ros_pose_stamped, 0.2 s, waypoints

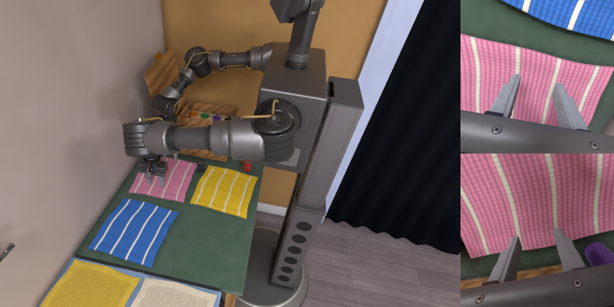R 539 -96 52, 0 0 -100, 100 5 0, 45. L 530 85 52, 0 0 -100, 100 5 0, 45. Base. Camera 68 837 969, 14 -74 -65, -97 -24 6
right_pose: {position: {x: 0.5392, y: -0.0957, z: 0.0520}, orientation: {x: -0.688, y: -0.726, z: 0.000, w: 0.002}}
right_gripper: {position: 0.0446}
left_pose: {position: {x: 0.5299, y: 0.0847, z: 0.0523}, orientation: {x: 0.688, y: 0.725, z: 0.002, w: 0.001}}
left_gripper: {position: 0.0454}
base: {forward: 0.0000, left: 0.0000, turn_left: 0.000}

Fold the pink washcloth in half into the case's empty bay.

right_pose: {position: {x: 0.5382, y: -0.0953, z: 0.0343}, orientation: {x: -0.691, y: -0.723, z: 0.000, w: 0.002}}
left_pose: {position: {x: 0.5300, y: 0.0847, z: 0.0350}, orientation: {x: 0.690, y: 0.724, z: 0.002, w: 0.000}}
